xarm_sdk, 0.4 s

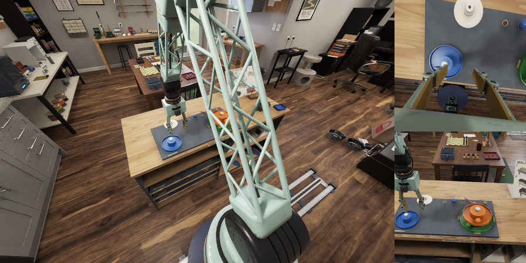R 695 -15 136, 0 -2 -100, 0 -100 2, 84. Camera 52 172 773, 63 -33 -70, -46 -89 0
arm.set_servo_cartesian([695.1, -14.5, 136.1, 178.8, 0.1, -0.2])
arm.set_gripper_position(406)

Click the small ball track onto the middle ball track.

arm.set_servo_cartesian([699.1, 43.0, 126.4, 180.0, 0.0, -0.1])
